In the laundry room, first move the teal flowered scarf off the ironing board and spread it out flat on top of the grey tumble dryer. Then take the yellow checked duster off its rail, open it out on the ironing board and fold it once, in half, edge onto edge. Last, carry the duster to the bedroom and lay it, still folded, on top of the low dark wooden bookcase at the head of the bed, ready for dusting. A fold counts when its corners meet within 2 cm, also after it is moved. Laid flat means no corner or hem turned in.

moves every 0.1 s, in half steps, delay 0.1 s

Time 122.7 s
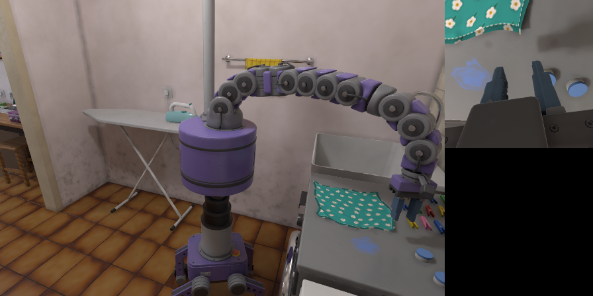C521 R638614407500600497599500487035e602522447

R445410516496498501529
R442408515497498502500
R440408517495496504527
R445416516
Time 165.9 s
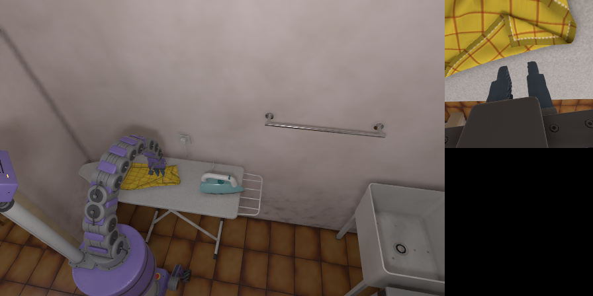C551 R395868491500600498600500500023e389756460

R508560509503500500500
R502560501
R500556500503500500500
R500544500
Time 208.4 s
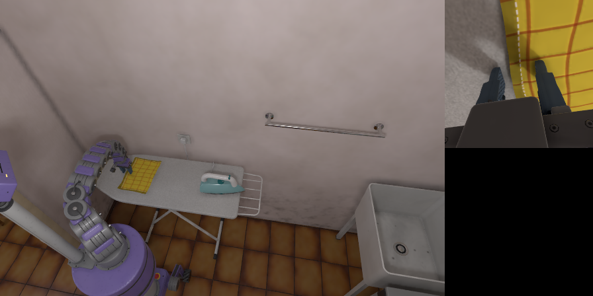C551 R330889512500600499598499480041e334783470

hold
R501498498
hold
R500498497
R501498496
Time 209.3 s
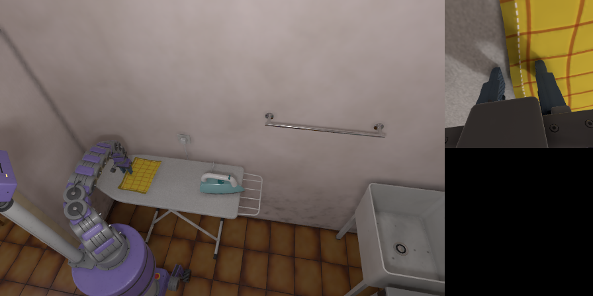C551 R330889512500600499598500480041e334783470

R502498497
R506496495500500500490
R509498494
R511498496500500500493
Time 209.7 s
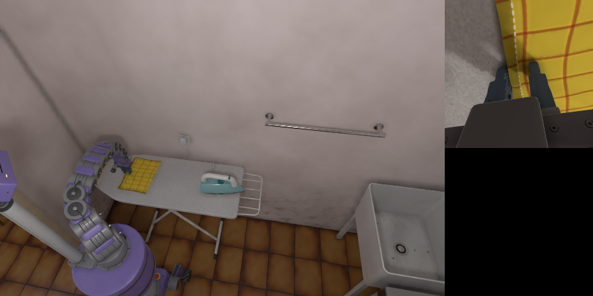C551 R330889512500600500598500480027e335783470

R511500496
R508500496500500500493
R509500494
R511500496500500500495
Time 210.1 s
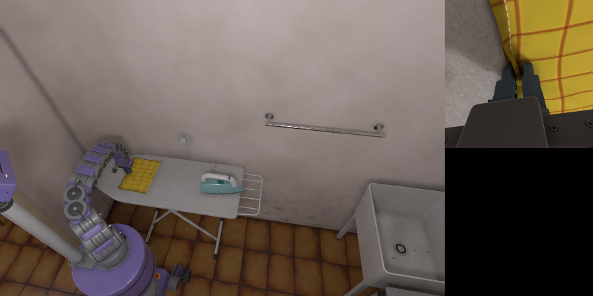C551 R332890512500600500598500480013e336783470

R511500496
R511500496
R512502494
R512502494
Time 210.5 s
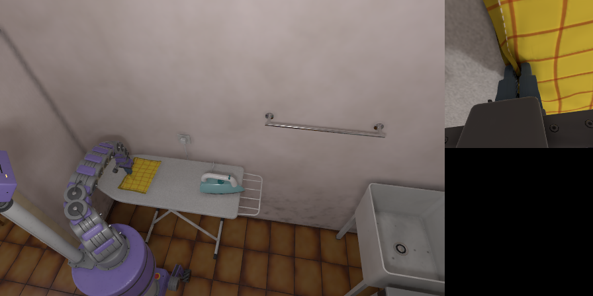C551 R333890512500600500598500480008e337783470

R509500494
hold
hold
R504502495
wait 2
R505488496
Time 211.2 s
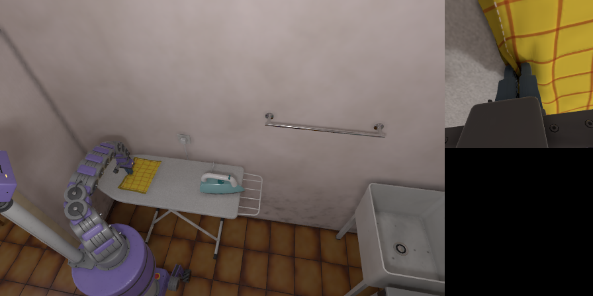C551 R334890511500600500598500480008e338783470

R509474494
R514452495
R520432493
R536422492
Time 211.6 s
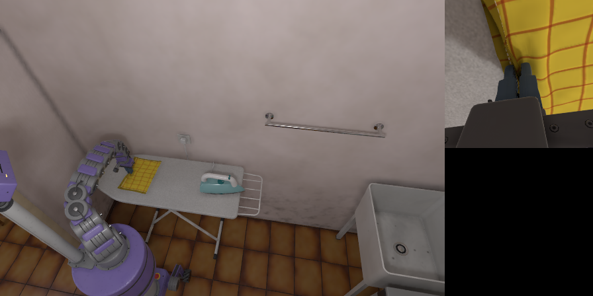C551 R336885511500600500598500480008e341778469

R554424488
R571426486
R579428482
R580424480
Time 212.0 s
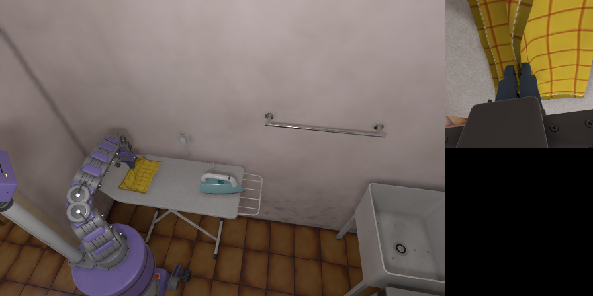C551 R346869509500600500598500480008e353766464

R576422482
R565412486
R551404488
R536396489
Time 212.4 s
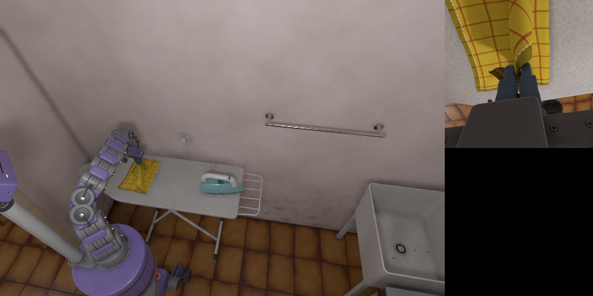C551 R361853506500600500598500480008e368754457

R526396489e509448474
R526402482498498499500
R529414472498492499500
R530436467499480502500
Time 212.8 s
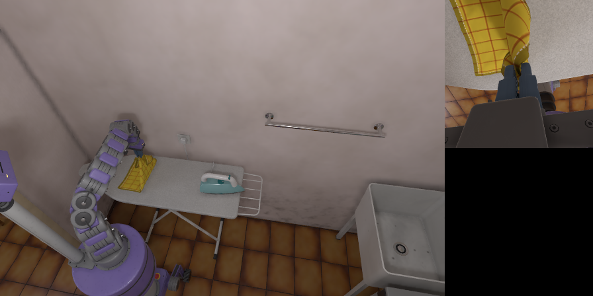C551 R367831503500600500598500481008e373741450

R528456466499470502500
R528468463498464499500
R529470462498464499500
R531472458498464499500
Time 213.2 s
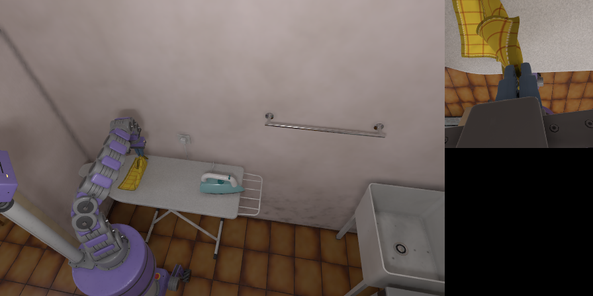C551 R373821497500600500600500501008e379733442

R531476456499464502500
R531476456499464502500
R532476454500464500500
R532478454498464499500
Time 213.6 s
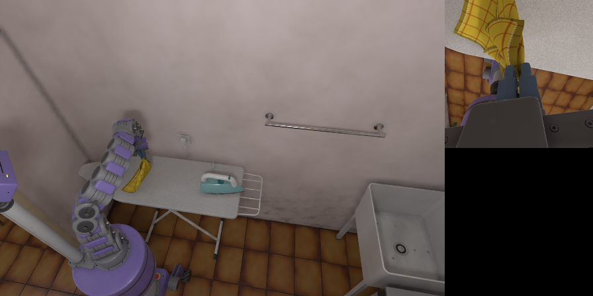C551 R380816488500600500596500528008e387729433

R529476454499464502500e536498459
R531476456499464502500
R532476454498464499500
R530476453498464499500
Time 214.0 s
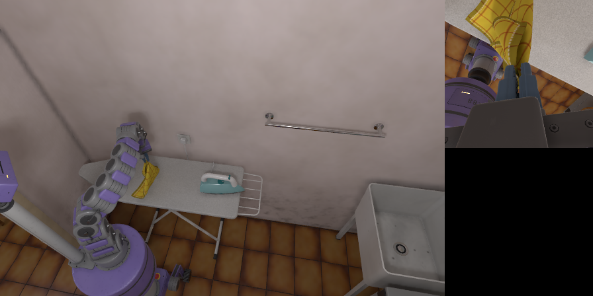C551 R386811479500600500585500553008e395728423

R529478454500464500500e523484460
R529478454500464500500
R529476454498464499495
R529474454500464500500e520490460
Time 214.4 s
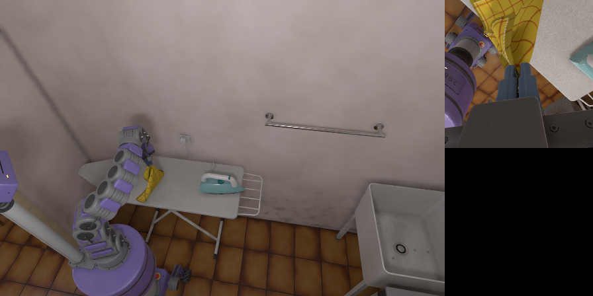C551 R393807469500600500567500574007e401725413

R529476454499464502500e517486460
R530478453497464500500e516488459
R528478456498464499500e513488460
R527478458500466500500e512488461
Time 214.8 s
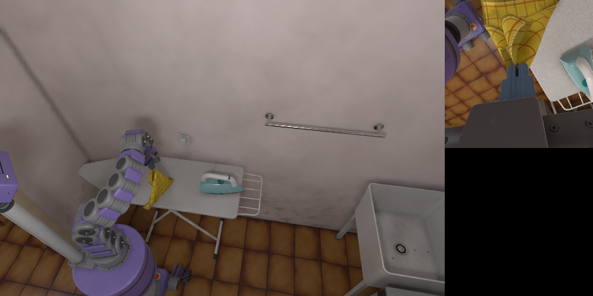C551 R400802460500600500545500589002e405723403

R522480461500470500500
R516486472498478499500
R509490484498488499500
R503494492500494500500
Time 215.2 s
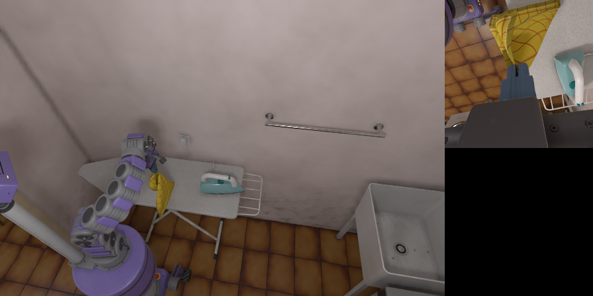C551 R405799452500600500524500597002e408721395

R498496496500498500500
hold
hold
hold
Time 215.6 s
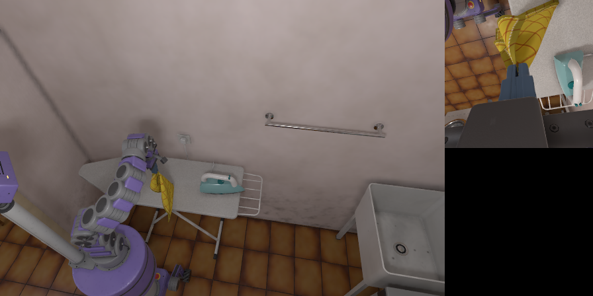C551 R405798451500600499522501598002e408721395

hold
hold
R497496498
hold
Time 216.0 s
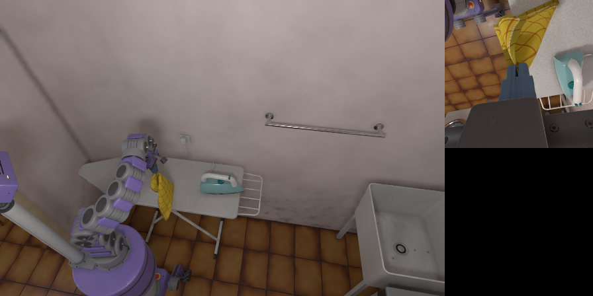C551 R405798451500600499522501598002e408721395

R497498498
R497498498
hold
E505500
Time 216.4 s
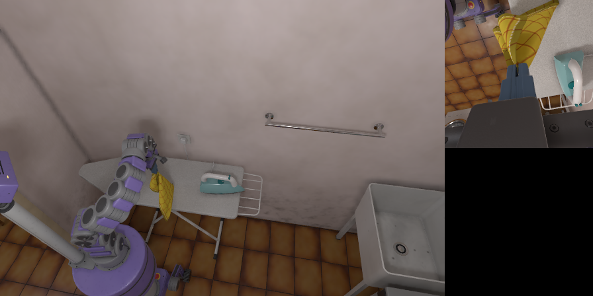C551 R405798451500600499522501598002e408721395

E522498
E549496
E581493
E610491
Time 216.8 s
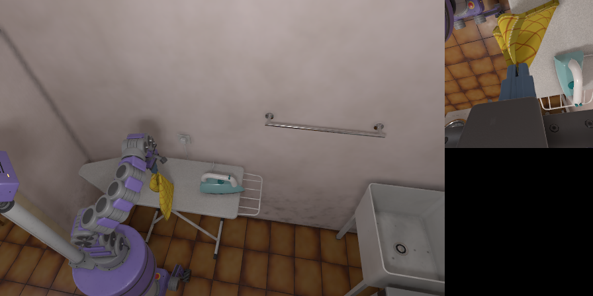C551 R405798451500600499522501598002e408721394

E635489
E651487
E659486
E659486
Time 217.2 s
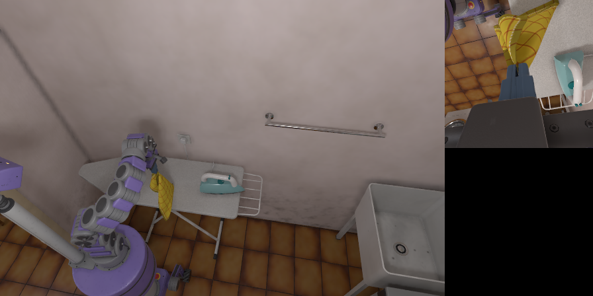C551 R405798451500600499522501598002e408721394

E650487
E632489
E607491
E575494
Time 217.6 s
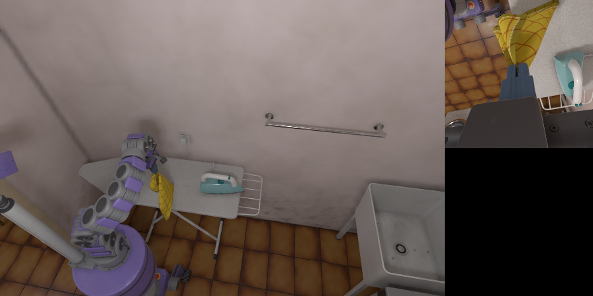C551 R405798451500600499522501598002e408721394

hold
hold
hold
hold
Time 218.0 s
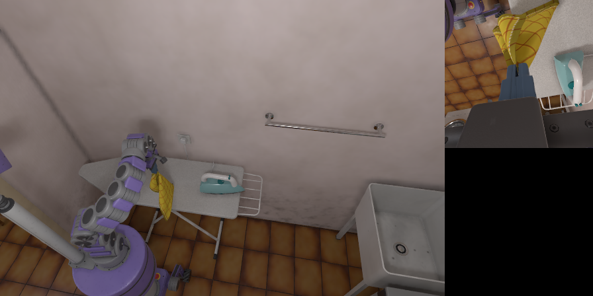C551 R405798451500600499522501598002e408721394

hold
hold
hold
hold
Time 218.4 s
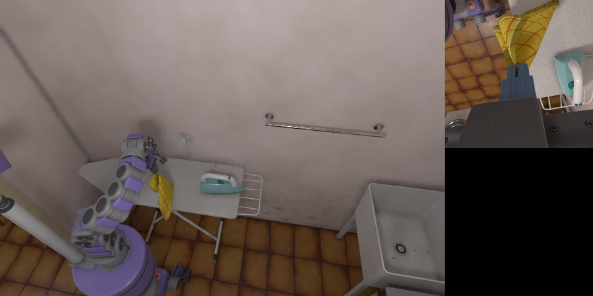C551 R405798451500600499522501598002e408721394

hold
hold
E497501
E480505
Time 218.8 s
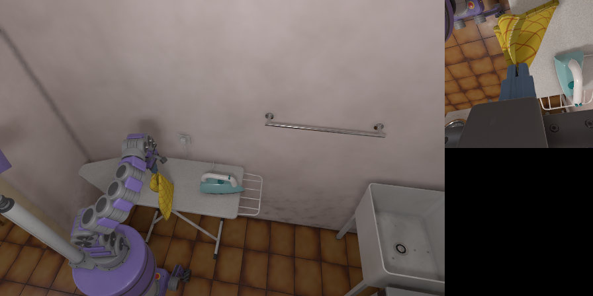C551 R405798451500600499522501598002e408721394

E450512
E416519
E386526
E366531
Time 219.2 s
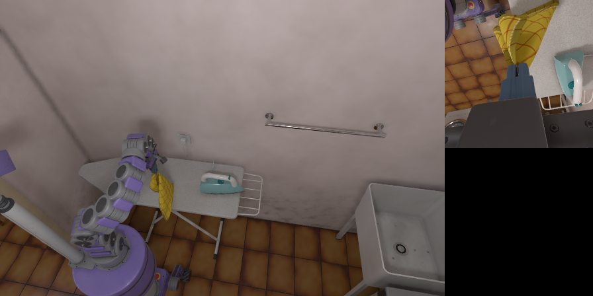C551 R405798451500600499522501598002e408721394

E359533
E365532
E385527
E416520
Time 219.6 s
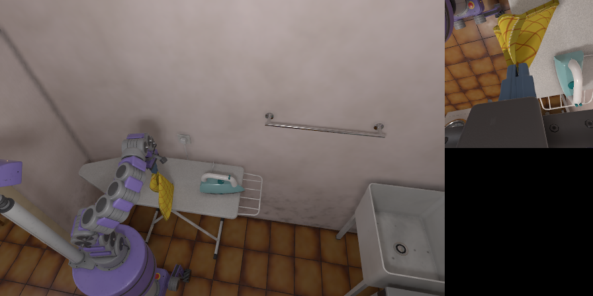C551 R405798451500600499522501598002e408721394

hold
hold
hold
hold
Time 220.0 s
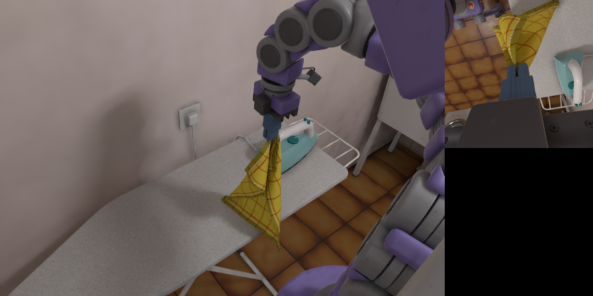C543 R530633404500600500445501584002e573556367

hold
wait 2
R494492498500504500500
R487484500500510500500
R480472501500518500500
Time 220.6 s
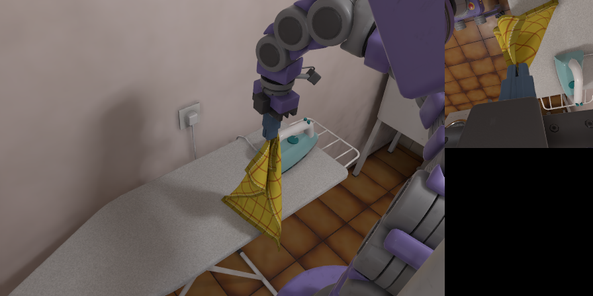C543 R529632404500600499447501585002e572556367

R473460503500526500500
R464452504502532501500
R459450506502536501500
R457452505500538500500
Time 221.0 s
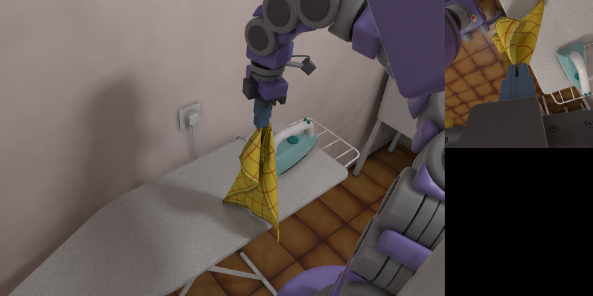C543 R523624406500600500465500594002e566550366

R454456504500538500500
R452462501502538501500
R454470498502536501500
R452476497499536502500
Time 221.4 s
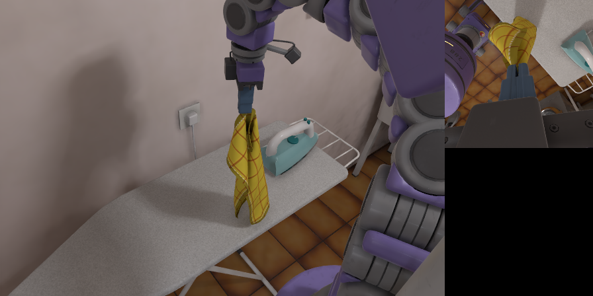C543 R513615407500600500493500600002e555544366

R448480496499536502500
R447486493500538500500
R445490492500538500500
R443492492502536501500
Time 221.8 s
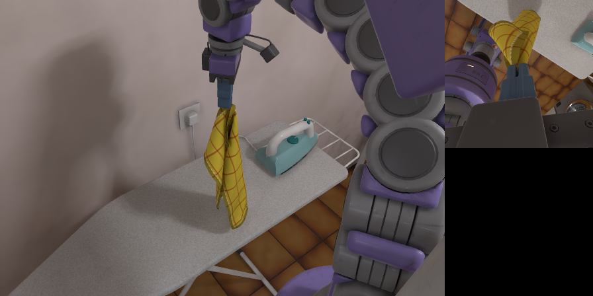C543 R501612406500600500521500598002e544542365

R443494492502536501500
R444494490500538500500
R443496492499538502500
R443494493501536503500
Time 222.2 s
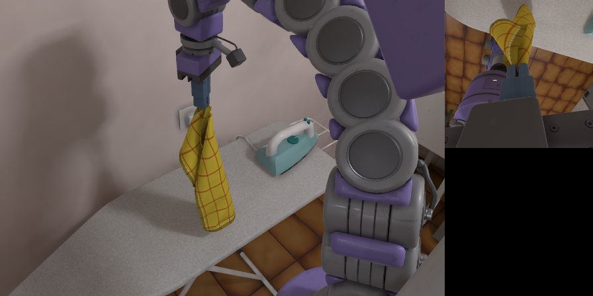C543 R489611405501600500547500588002e531542364

R445494492502536501500
R445498488500536500500
R445498488499536502500
R445498486499536502500
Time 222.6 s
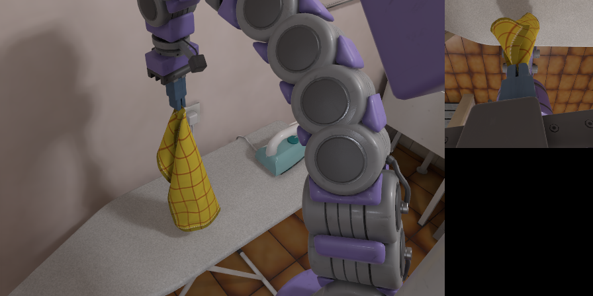C543 R476611403501600500569500572002e520543364

R441504480500530500500
R425512472500518500500
R411514463
R407518457
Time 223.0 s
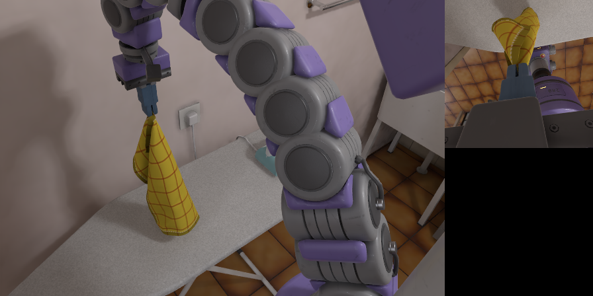C543 R461613398500600500581500558002e507545362

R407524452
R409524451
R411526452
R416534456
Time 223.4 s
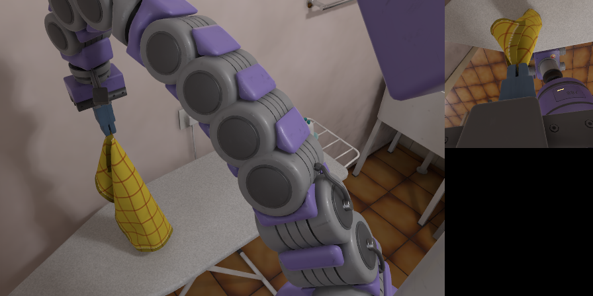C543 R440618388501600500581499558002e490552356

R426546464e431552479
R466566487e470540495
R509586510
R543590529
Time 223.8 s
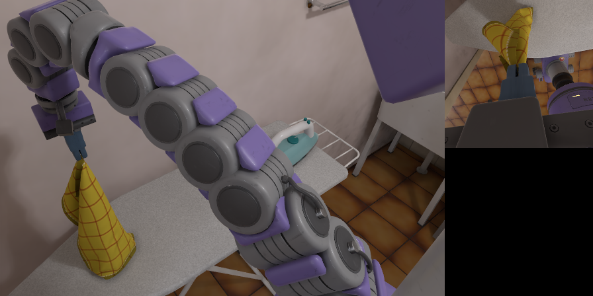C543 R427631382501600500581499558002e477561352

R556586538499500504500
R562580540498500506500
R562578540498500506500
R559576541496500505500
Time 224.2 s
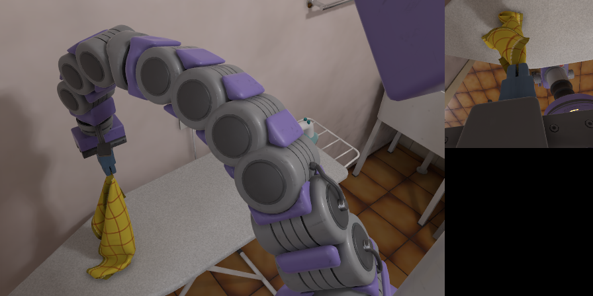C543 R438650390498600499581502558002e486564362

R559576541496500505500
R562576540498500506500
R564574541497500507500
R563572543495500507500
